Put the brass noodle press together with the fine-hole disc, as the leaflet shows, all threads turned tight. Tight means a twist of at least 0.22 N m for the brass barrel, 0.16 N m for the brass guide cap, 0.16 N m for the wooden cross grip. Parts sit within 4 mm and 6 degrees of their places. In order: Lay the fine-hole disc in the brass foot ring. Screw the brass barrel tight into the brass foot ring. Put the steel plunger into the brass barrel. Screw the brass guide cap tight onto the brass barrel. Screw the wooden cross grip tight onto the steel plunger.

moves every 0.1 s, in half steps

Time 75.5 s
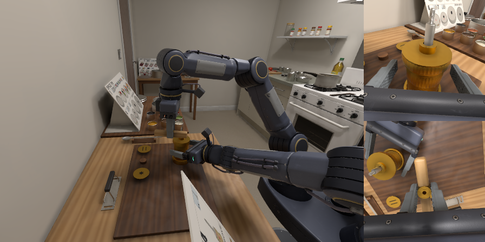C525 R492571380500600500487500401022e564524411 L498599404425521563564500577095e576550306

R540474597501540498500 L502416501523500528500
R536490583500538500500 L501436498519500522500
R527504564502532501500 L502458499513500514460
R520514545502524501500 L502480499507500506460
R514520525500518500500 L504494501501500502460
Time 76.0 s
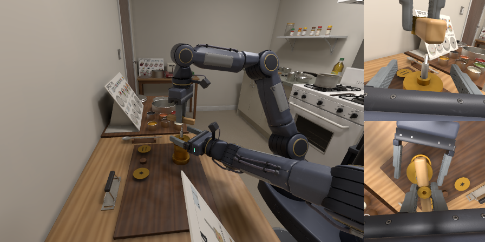C525 R500569399500600500458500409022e575519420 L498585404423500564564500577095e574555300

R509526513500516500500
R505522506500510500500 L502498499500500500500
L502500499500500500460
L502498499500500500470
hold
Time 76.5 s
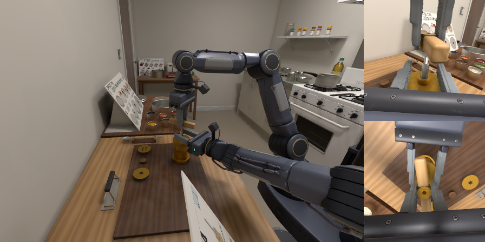C525 R501574402500600500450500413022e577519422 L498585404423500564564500577045e574555301

hold
hold
hold
R504508501 L502498501500500500464
R504518501
R504520501
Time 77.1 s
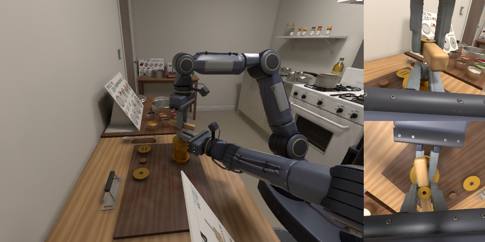C525 R501577403500600500450500413022e577519422 L498585405423500564564500577012e574555301

R502516499
R502516499
R502514499
hold
R504504499
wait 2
